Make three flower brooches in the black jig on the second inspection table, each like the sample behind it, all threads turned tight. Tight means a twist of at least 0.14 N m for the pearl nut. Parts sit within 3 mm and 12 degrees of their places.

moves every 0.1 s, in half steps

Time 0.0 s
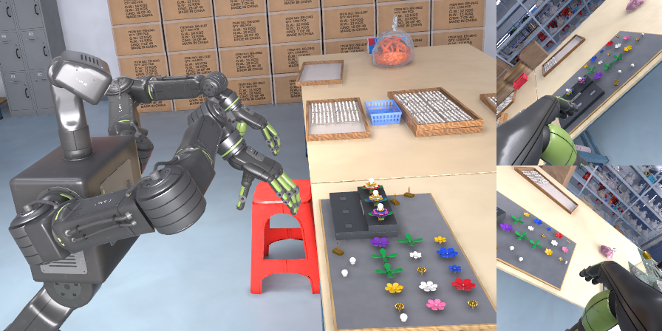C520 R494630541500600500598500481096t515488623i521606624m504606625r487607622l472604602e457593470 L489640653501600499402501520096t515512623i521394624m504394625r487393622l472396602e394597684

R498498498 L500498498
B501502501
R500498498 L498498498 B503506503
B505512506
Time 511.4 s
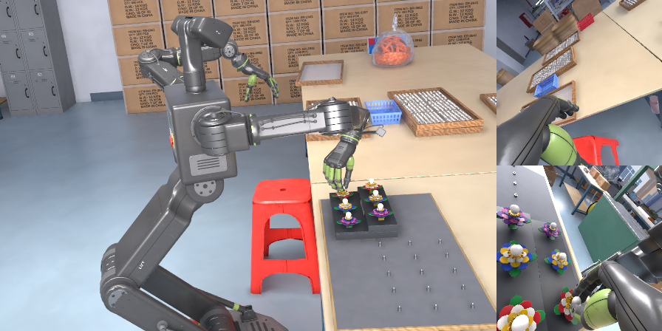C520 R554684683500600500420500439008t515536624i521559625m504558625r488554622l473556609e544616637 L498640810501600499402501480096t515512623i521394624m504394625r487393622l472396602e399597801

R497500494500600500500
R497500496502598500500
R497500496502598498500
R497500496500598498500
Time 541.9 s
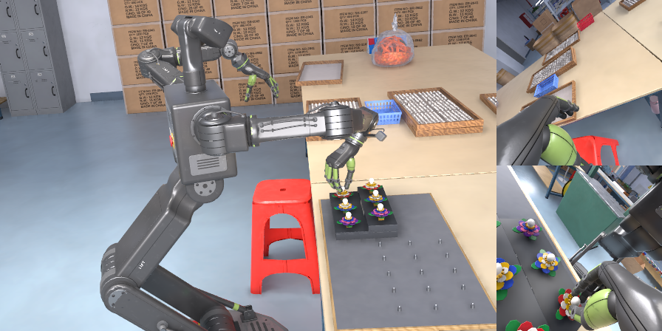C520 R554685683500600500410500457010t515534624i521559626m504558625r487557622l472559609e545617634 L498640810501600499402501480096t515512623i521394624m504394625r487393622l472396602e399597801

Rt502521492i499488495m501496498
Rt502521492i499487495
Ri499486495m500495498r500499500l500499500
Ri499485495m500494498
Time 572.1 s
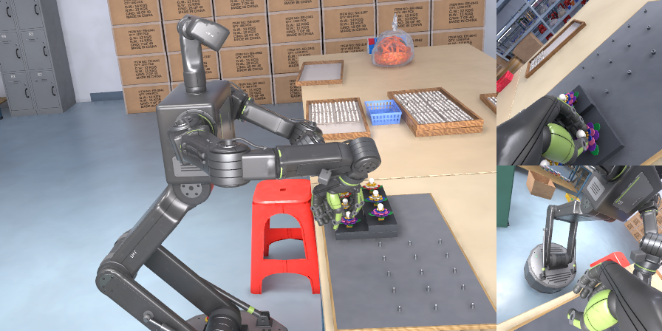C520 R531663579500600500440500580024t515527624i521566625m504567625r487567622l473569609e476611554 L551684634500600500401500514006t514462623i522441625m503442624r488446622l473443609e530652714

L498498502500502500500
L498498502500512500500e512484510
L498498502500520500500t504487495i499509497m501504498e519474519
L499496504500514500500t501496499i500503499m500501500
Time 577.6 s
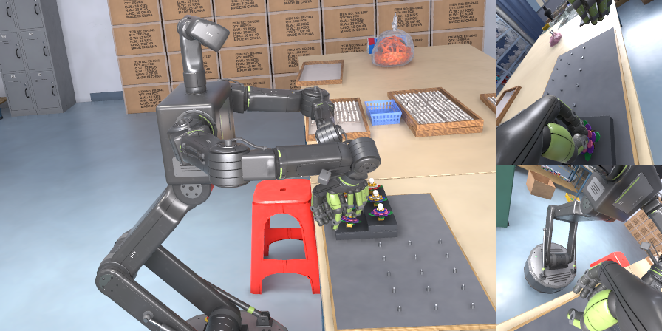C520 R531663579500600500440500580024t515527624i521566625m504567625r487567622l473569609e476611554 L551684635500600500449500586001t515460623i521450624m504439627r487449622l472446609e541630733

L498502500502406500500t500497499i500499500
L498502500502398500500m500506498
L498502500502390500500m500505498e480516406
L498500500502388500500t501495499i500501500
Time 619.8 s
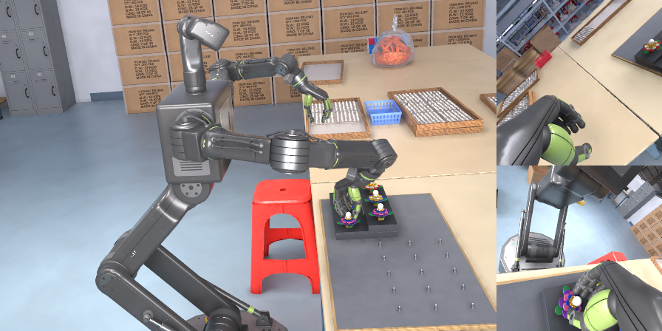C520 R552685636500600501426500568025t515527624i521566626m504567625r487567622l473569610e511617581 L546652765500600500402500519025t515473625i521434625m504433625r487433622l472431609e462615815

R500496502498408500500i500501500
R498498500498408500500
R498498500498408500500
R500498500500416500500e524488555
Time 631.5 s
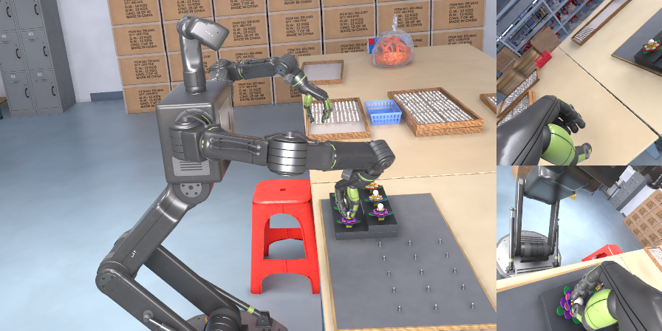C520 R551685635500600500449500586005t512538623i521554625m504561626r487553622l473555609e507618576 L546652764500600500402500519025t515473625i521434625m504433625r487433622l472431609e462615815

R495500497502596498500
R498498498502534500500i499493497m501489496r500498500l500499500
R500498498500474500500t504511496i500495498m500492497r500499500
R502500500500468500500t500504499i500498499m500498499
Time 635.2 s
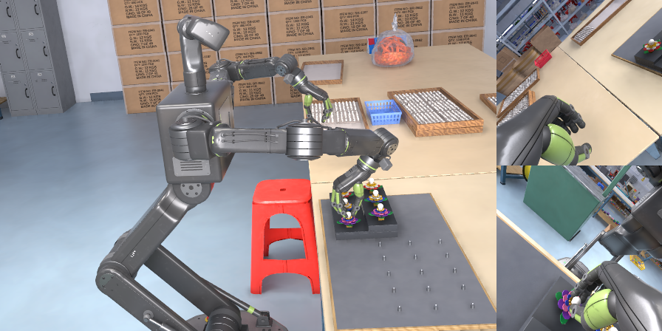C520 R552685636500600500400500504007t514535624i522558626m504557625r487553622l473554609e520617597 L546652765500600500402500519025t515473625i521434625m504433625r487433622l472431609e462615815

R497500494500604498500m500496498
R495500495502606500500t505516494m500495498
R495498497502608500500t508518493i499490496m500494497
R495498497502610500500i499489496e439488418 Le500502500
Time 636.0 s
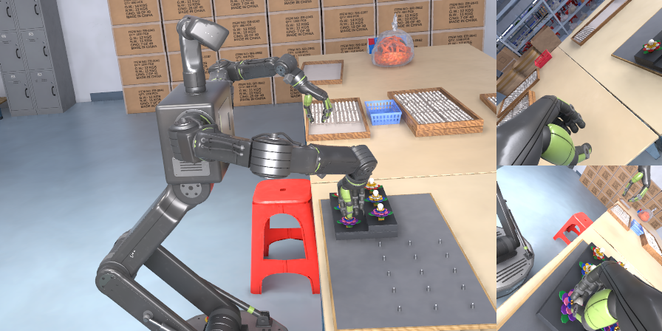C520 R551685635500600500493500600005t512537623i521553624m504561626r487553622l473554609e499614568 L546652764500600500402500519025t515473625i521434625m504433625r487433622l472431609e462616815

hold
Rt501511496i499495498
R499500496500496500500t500510497
R499500496500474500500t499508497i500496498m500490496l500499500
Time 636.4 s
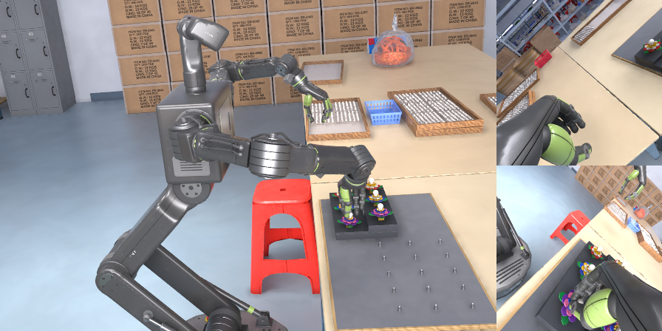C520 R551685635500600500493500600001t518539623i520550623m504560626r487551622l472553609e499614568 L546652765500600500402500519025t515473625i521434625m504433625r487433622l472431609e462616815

R499500496500454500500t500506498i500497499m500493497
R500500498500464500500t500503499i500499500m500498499l500500499
Rt500499500i500501500m501502500r500501500l500502500
Rt500497500i500503500m501504500r500504500l500504500
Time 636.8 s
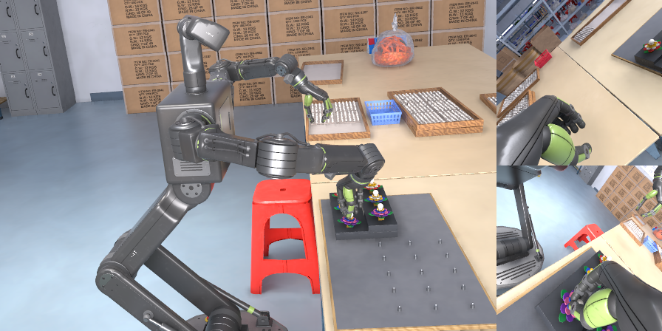C520 R551685635500600501471499596002t518539623i521551624m504560626r487551622l473553609e503616571 L546652765500600500402500519025t515473625i521434625m504433625r487433622l472431609e462616815

R498500498t500495500i500505500m500506500r500506500l500506501
Rt499491501i500511501m500508500r500514500l500512500
Rt498492501i500511502m500504500r500511500l500509500
Rt498494501i500509501r500509500l501507500
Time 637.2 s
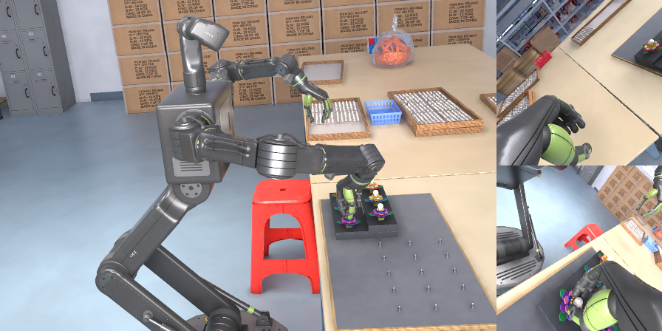C520 R551685635500600500471500596019t517531624i521561625m504567626r487563622l472564609e503616572 L546652764500600500402500520025t515473625i521434625m504433625r487433622l472431609e462616815

Rt498497501l500505500
Ri500502500
Rt499499500
hold
hold
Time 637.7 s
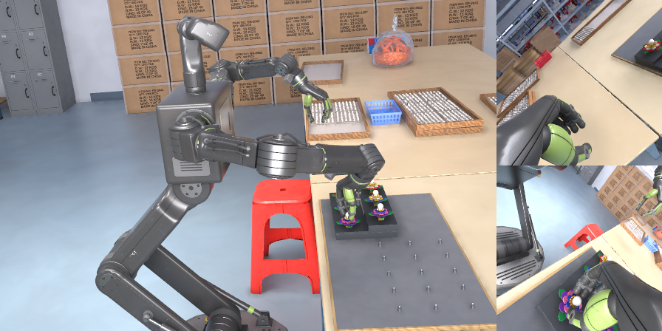C520 R551685635500600500471500596024t515527624i521566625m504567626r487567622l472569609e503616572 L546652765500600500402500519025t515473625i521434625m504433625r487433622l472431609e462616815

hold
R498498498500460500500
R499498496500420500500
R502500500500408500500
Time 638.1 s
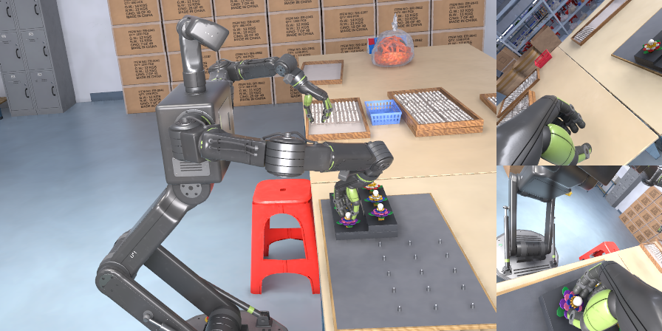C520 R551685635500600501438500578024t515527624i521566625m504567626r487567622l472569609e508618577 L546652764500600500402500519025t515473625i521434625m504433625r487433622l472431609e462616815

R500498500500406500500
R498498498498404500500
R500498498498404500500
R500498498500406500500e532488564
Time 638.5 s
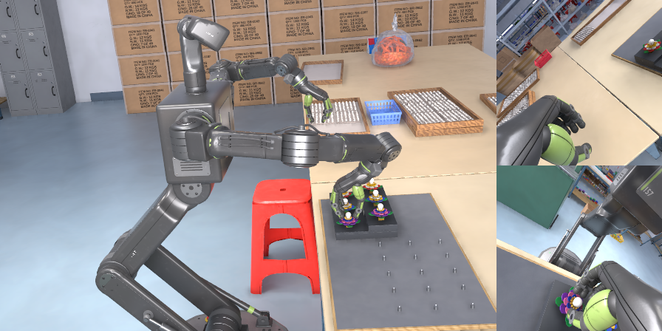C520 R551685635500600501402500518024t515527624i521566625m504567626r487567622l472569609e517619592 L546652765500600500402500519025t515473625i521434625m504433625r487433622l472431609e462616815

R500496498500410500500
R500496498498444500500
R498498500
hold
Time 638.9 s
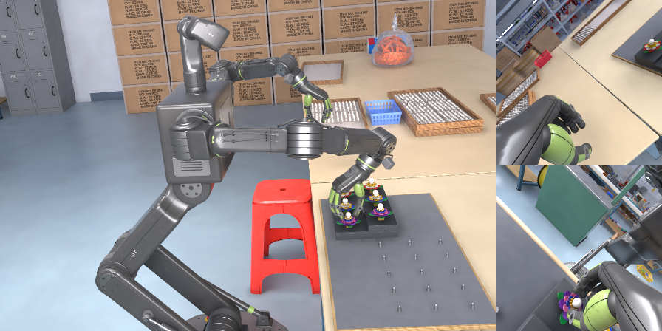C520 R551685635500600500401500485024t515527624i521566625m504567626r487567622l472569609e520616599 L546652765500600500402500519025t515473625i521434625m504433625r487433622l472431609e462616815

hold
R498498502
R499498506t500506500i500495500m500494499r500495500l500495500
R499498506t500510500i500491500
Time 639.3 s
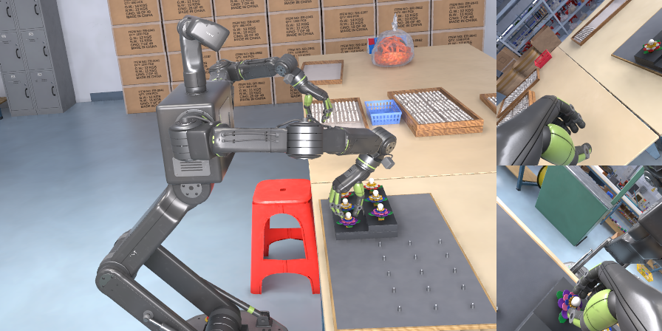C520 R552685636500600500401500485019t515530624i521563625m504564625r487564622l472566609e521616599 L546652765500600500402500520025t515473625i521434625m504433625r487433622l472431609e462616815

Rt500505500i500496500m500495500r500494500l500494500
Rt500504500i500495500m500496500r500494500l500494500
Rt500499500i500500499m500496500
Rt500504499i500497499m500500499r500495500l500495500
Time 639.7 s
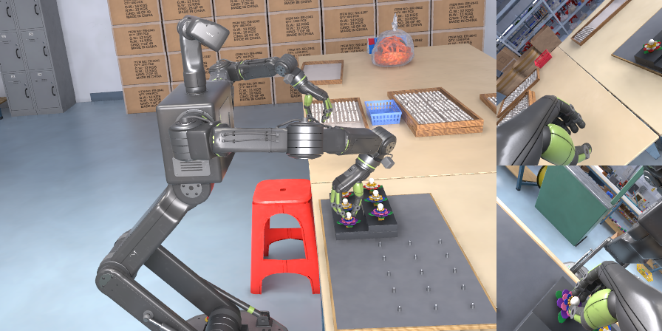C520 R552685636500600500401500485011t515533625i521560625m504558625r487558622l472559610e521617600 L546652765500600500402500519025t515473625i521434625m504433625r487433622l472431609e462616815

Rt501512496i500494498m500499499
Rt502520493i499490497m500498499
Rt502520493i499488496m500497499
Rt503518493i499485495m500496498
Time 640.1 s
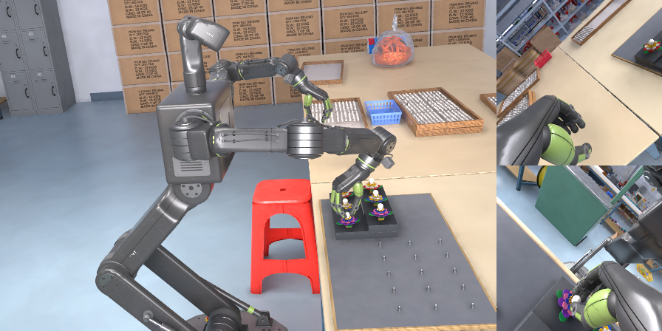C520 R552685636500600500401500485007t515538623i521561626m504559625r487555622l472557609e521617600 L546652765500600500402500519025t515473625i521434625m504433625r487433622l472431609e462616815

R500498498500506500500i499484494m500495498r500499500l500499500
R500500498500544498500t503518493m500494498
R497500496502586498500
R495500495502604500500t504519492i499484494
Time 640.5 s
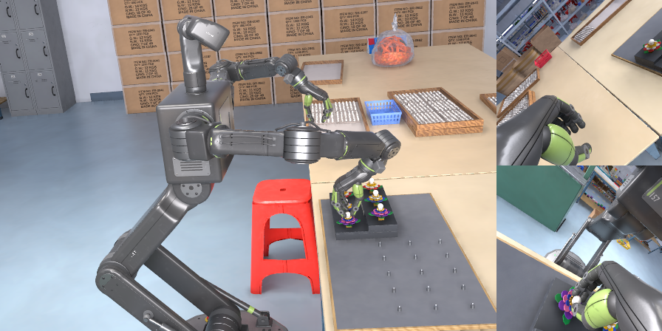C520 R552685636501600500404501528006t511538623i521560625m504559625r487554622l472556609e518618594 L546652765500600500402500519025t515473625i521434625m504433625r487433622l472431609e462616815

R495500497502600500500t507519492
R498498498502562500500t509518493i499486495m501494497
R498498500502522500500t511518494i499488496
R498498500500504500500t512517494i499489496
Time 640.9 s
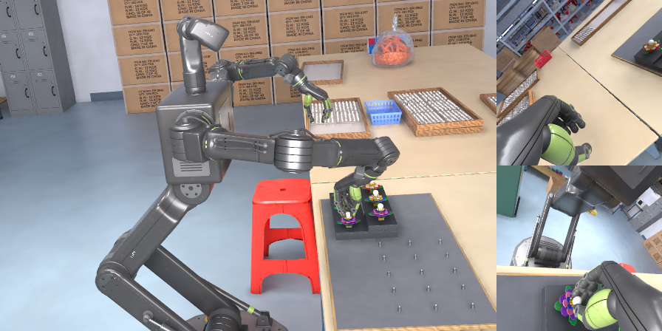C520 R551685636500600500422500562006t509538623i521558625m504559625r487554622l472556609e513619584 L546652764500600500402500520025t515473625i521434625m504433625r487433622l472431609e462616815

Rt513517494
R498498498500506500500t513516494i499490496
R498500498500544498500t510515495i499491497
R498500498500578498500t508516494
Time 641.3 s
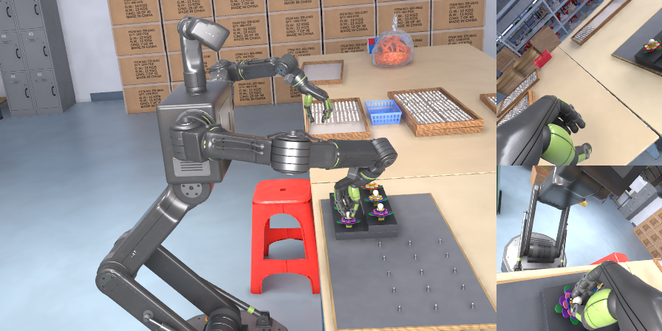C520 R551685636500600499437501578006t514537624i521556625m504560625r487554622l472556609e511618581 L546652765500600500402500519025t515473625i521434625m504433625r487433622l472431609e462616815

R495498497502558500500t509517494e467490458
Rt503516494m500491496r500499500l500499500
Rt496511495i500496498m500495498
Rt495505498i500495498m500501501
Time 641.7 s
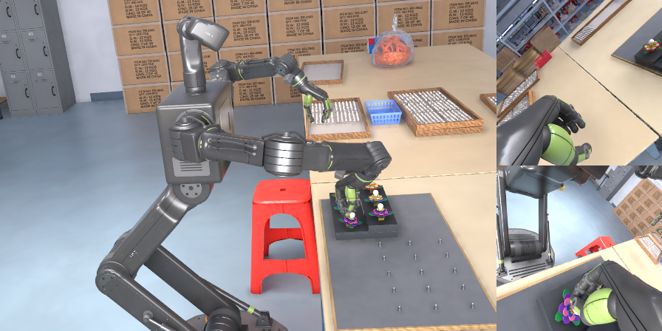C520 R551685636500600500452500587000t521547621i521555624m504553622r487553622l472555609e507617576 L546652765500600500402500519025t515473625i521434625m504433625r487433622l472431609e462616815

Rt496506498i500493498m500502502r500501500l500501500
Rt496500501i500495499m500502502r500504500l501504500
R493498495t496497501i500498499m500503501r500506500l500506500
R487496492t496488502i500505500m500508501r500508500l499509500
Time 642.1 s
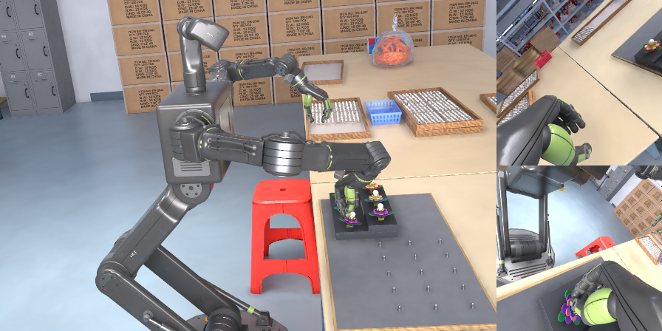C520 R550685635500600500451500587000t518544622i521556625m504557624r487558622l472560609e506617576 L546652765500600500402500519025t515473625i521434625m504433625r487433622l472431609e462616815

R487496492t496481502i500511500m500512501r500511500l500509500
Rt498482502i500513501m500511501r500511500l500508500
Rl501507500
hold
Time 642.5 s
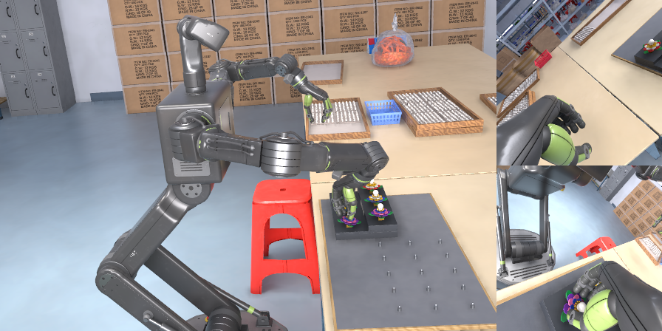C520 R549684635500600500451500587028t515525624i521569626m504569625r487570622l472570610e505616574 L546652765500600500402500519025t515473625i521434625m504433625r487433622l472431609e462616815

hold
hold
R510498502
R521498505t500507500i500493500m500494500r500493500l500494500
R515498504t500503500i500497500m500499500
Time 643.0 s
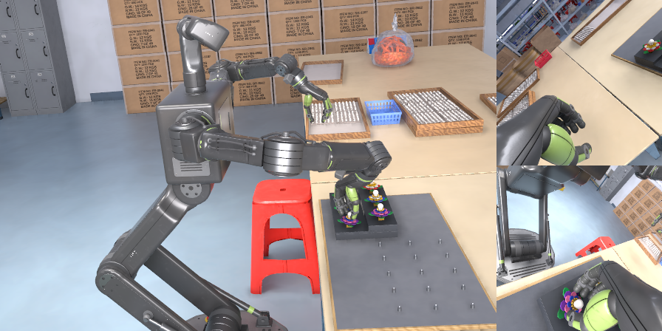C520 R552684635500600500451500587027t515526624i521568626m504568625r487569622l473570610e507617576 L546652765500600500402500519025t515473625i521434625m504433625r487433622l472431609e462616815

Rt500507499i500496499m500498499r500493500l500494500
Rt500505500i500494500m500495500r500494500l500494500
Rt500504500i500495500m500495500r500495500l500495500
Rt500503500i500495500m500496500
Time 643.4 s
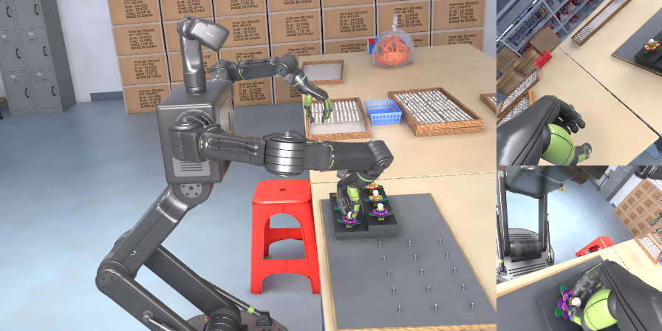C520 R552684636500600500451500587014t515533624i521561626m504563625r487560622l472562610e507617577 L546652765500600500402500519025t515473625i521434625m504433625r487433622l472431609e462616815

Rt500499500i500498500m500499500
Rt500504499i500497499m500499500
Rt500505499i500497499m500499500
R500498498i500497499
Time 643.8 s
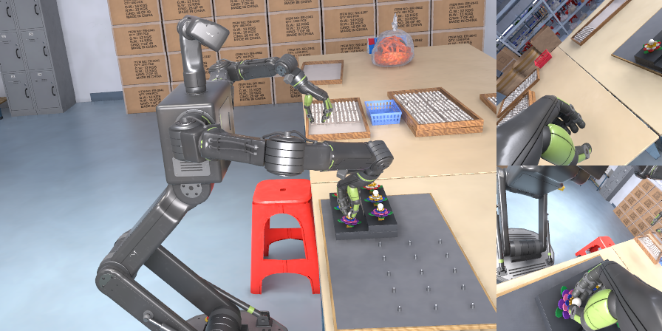C520 R552684636500600500451500587010t515535624i521558625m504561625r487558622l472561610e507617577 L546652765500600500402500519025t515473625i521434625m504433625r487433622l472431609e462616815

R502500498t500502500r500496500l500496500
R502500498m500499500
Rr500498500l500497500
Rt500501500i500499500r500502500l500502500
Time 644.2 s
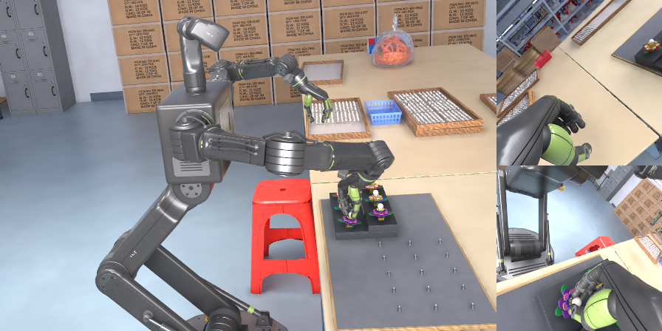C520 R553684635500600500451500587010t515535624i521558625m504561625r487555622l472557610e508617577 L546652765500600500402500519025t515473625i521434625m504433625r487433622l472431609e462616815

Rt500499500i500501500m500502500r500504500l500505500
Rt500497500i500504500m500504500r500506500l500507500
Rt500495500i500506500m500506500r500507500l500507500
Rt500492500i500509500m500506500r500508500l500510500
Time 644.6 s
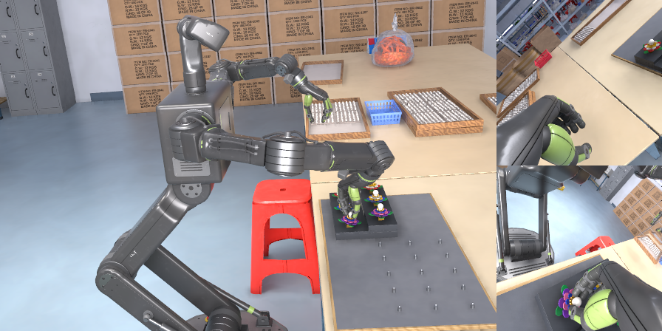C520 R553684635500600500451500587016t515532624i521562625m504564625r487561622l472564610e508617577 L546652765500600500402500519025t515473625i521434625m504433625r487433622l472431609e462616815

Rr500508500
hold
hold
hold
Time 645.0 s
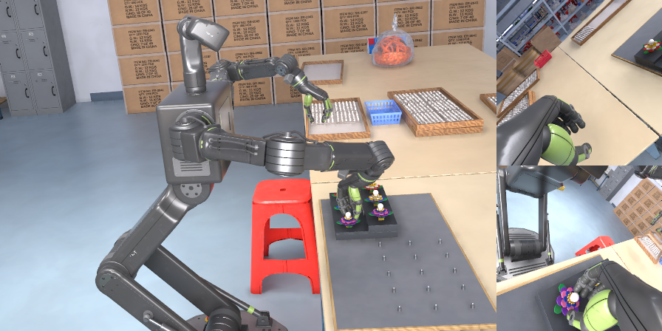C520 R553684635500600500451500587028t515526624i521568625m504568625r487569622l472571610e508617577 L546652765500600500402500519025t515473625i521434625m504433625r487433622l472431609e462616815

R496498499
R490498500
R486498500
R488498500
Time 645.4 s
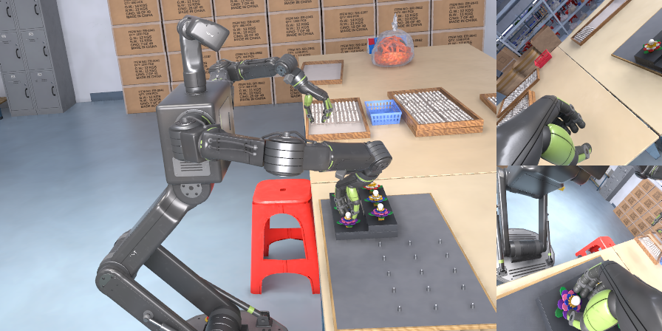C520 R551685636500600500451500587028t515526624i521568625m504568625r487569622l472571610e507617576 L546652765500600500402500519025t515473625i521434625m504433625r487433622l472431609e462616815

hold
hold
hold
R498494500
R498486500
